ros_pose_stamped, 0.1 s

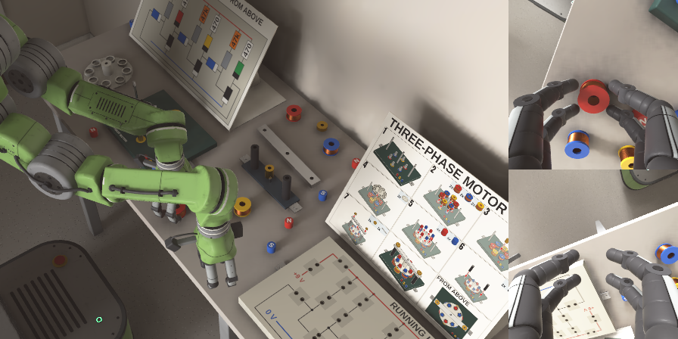R 304 -542 889, 0 1 -100, 34 94 1, 32, tips 18 -24 146, 18 24 146, -18 24 146, -18 -25 146. L 358 -300 804, 0 0 -100, 89 45 0, 36, tips 18 26 147, 18 -26 146, -18 -26 146, -18 26 146. Base. Camera -66 -1147 2005, 40 52 -75, 80 -60 0
right_pose: {position: {x: 0.3038, y: -0.5418, z: 0.8890}, orientation: {x: -0.170, y: -0.985, z: -0.003, w: 0.001}}
right_gripper: {position: 0.0322}
right_thumb: {thumb_x: 0.0181, thumb_y: -0.0243, thumb_z: 0.1460}
right_index: {index_x: 0.0184, index_y: 0.0240, index_z: 0.1463}
right_middle: {middle_x: -0.0184, middle_y: 0.0243, middle_z: 0.1464}
right_ring: {ring_x: -0.0184, ring_y: -0.0249, ring_z: 0.1464}
left_pose: {position: {x: 0.3575, y: -0.2996, z: 0.8039}, orientation: {x: 0.522, y: 0.853, z: 0.000, w: 0.000}}
left_gripper: {position: 0.0360}
left_thumb: {thumb_x: 0.0185, thumb_y: 0.0262, thumb_z: 0.1468}
left_index: {index_x: 0.0184, index_y: -0.0258, index_z: 0.1464}
left_middle: {middle_x: -0.0184, middle_y: -0.0258, middle_z: 0.1464}
left_ring: {ring_x: -0.0184, ring_y: 0.0258, ring_z: 0.1464}
base: {forward: 0.0000, left: 0.0000, turn_left: 0.000}

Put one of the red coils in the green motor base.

right_pose: {position: {x: 0.3039, y: -0.5419, z: 0.8889}, orientation: {x: -0.170, y: -0.985, z: -0.003, w: 0.001}}
right_gripper: {position: 0.0323}
right_thumb: {thumb_x: 0.0180, thumb_y: -0.0243, thumb_z: 0.1460}
right_index: {index_x: 0.0184, index_y: 0.0238, index_z: 0.1459}
right_middle: {middle_x: -0.0184, middle_y: 0.0237, middle_z: 0.1461}
right_ring: {ring_x: -0.0184, ring_y: -0.0250, ring_z: 0.1464}
left_pose: {position: {x: 0.3575, y: -0.2996, z: 0.8037}, orientation: {x: 0.522, y: 0.853, z: 0.000, w: 0.001}}
left_gripper: {position: 0.0252}
left_thumb: {thumb_x: 0.0185, thumb_y: 0.0202, thumb_z: 0.1468}
left_index: {index_x: 0.0184, index_y: -0.0208, index_z: 0.1464}
left_middle: {middle_x: -0.0184, middle_y: -0.0208, middle_z: 0.1464}
left_ring: {ring_x: -0.0184, ring_y: 0.0208, ring_z: 0.1464}
